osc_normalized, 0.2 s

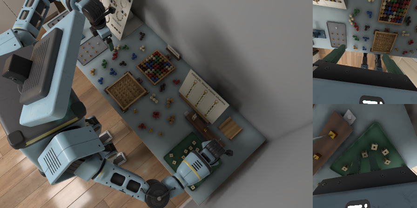R 480 -516 38, -1 0 -100, -40 -92 1, 23. L 381 193 292, 0 0 -100, 0 -100 0, 110. Base. Camera 215 -527 1310, 17 29 -94, 82 -57 -3

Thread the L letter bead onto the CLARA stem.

[-0.002, -0.002, -0.069, 0.000, 0.000, 0.000, 0.58, 0.000, 0.000, 0.000, 0.000, 0.000, 0.000, -1.00, 0.000, 0.000, 0.000]
